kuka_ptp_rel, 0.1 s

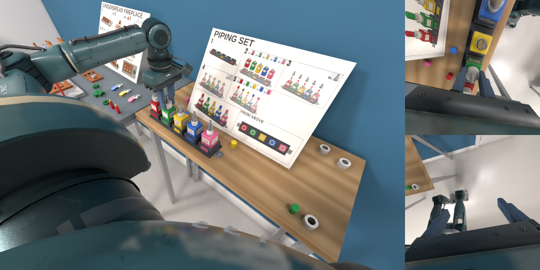R joints 119 80 -83 127 -63 114 -127, 287 -326 242, 0 0 -100, 0 -100 0, 110. L joints 43 86 -38 105 88 -96 -69, 375 467 90, 0 1 -100, -100 -5 0, 28. Torso joints 367. Base. Camera 90 54 436, 52 47 -72, 67 -75 0

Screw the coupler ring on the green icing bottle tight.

L: PTP_REL {A1 -0.20, A2 0.08, A3 0.14, A4 0.19, A5 -0.22, A6 0.11, A7 -12.33}
L: GRIP(23.7)
